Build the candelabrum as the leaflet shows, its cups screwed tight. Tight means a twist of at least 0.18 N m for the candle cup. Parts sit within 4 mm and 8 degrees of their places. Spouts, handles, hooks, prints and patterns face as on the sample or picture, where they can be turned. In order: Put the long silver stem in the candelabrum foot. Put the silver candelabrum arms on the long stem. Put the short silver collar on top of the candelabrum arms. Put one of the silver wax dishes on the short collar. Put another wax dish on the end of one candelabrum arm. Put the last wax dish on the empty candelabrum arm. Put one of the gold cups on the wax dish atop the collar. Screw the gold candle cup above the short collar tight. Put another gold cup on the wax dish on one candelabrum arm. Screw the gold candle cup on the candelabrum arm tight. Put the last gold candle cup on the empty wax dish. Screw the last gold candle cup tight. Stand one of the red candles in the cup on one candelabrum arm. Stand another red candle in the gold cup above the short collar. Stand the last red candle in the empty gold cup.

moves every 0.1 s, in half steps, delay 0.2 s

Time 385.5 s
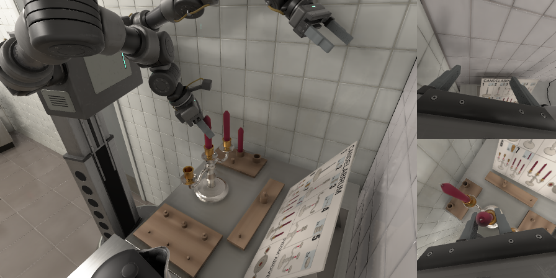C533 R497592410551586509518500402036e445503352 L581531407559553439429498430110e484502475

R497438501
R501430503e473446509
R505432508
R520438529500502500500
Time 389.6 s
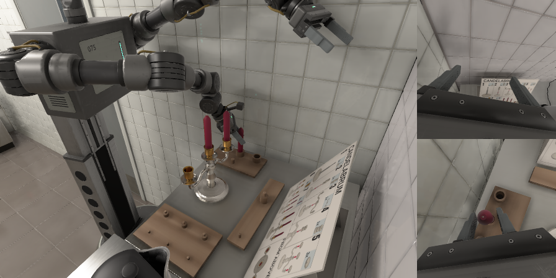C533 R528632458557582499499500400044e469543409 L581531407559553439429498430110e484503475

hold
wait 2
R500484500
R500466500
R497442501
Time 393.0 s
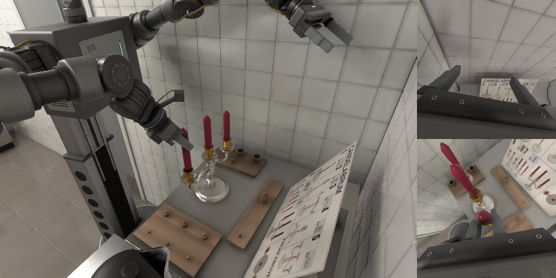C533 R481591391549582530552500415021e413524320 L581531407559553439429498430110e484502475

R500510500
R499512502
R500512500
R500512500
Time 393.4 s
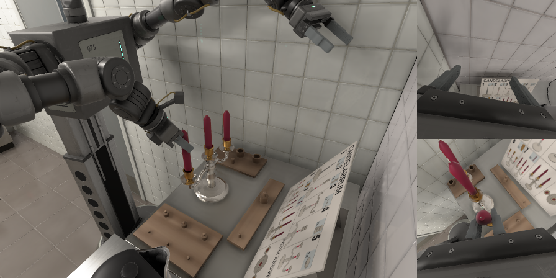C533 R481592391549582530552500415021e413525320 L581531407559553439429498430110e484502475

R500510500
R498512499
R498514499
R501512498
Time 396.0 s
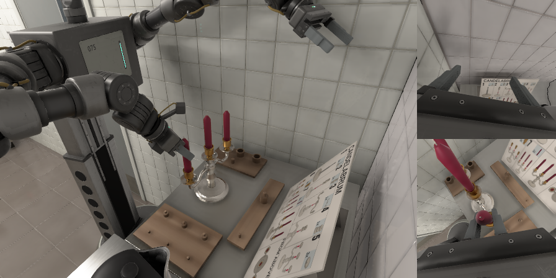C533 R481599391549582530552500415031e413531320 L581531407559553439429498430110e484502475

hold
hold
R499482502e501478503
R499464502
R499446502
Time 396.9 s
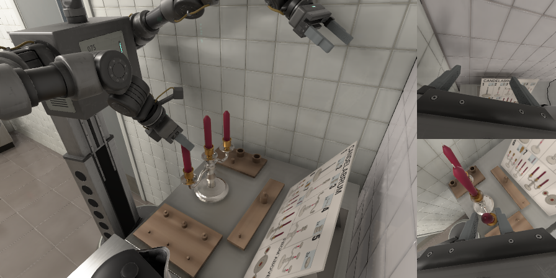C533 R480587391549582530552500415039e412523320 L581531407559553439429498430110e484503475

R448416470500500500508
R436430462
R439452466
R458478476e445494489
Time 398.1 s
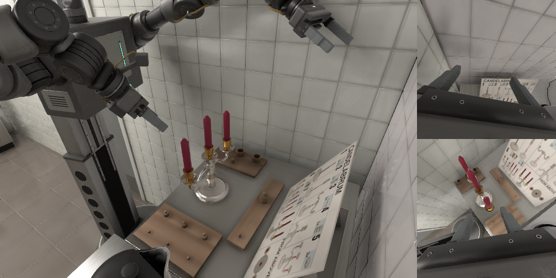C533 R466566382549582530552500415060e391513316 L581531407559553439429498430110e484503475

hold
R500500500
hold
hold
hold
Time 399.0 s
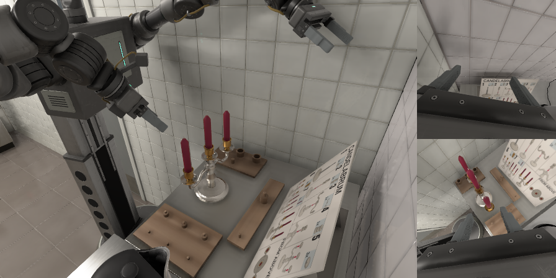C533 R466566382549582530552500415060e391513316 L581531407559553439429498430110e484503475

hold
hold
hold
hold
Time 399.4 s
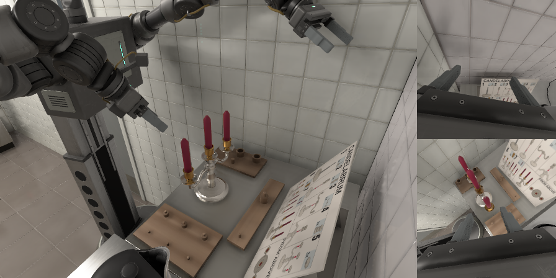C533 R466566382549582530552500415060e391513316 L581531407559553439429498430110e484503475

done
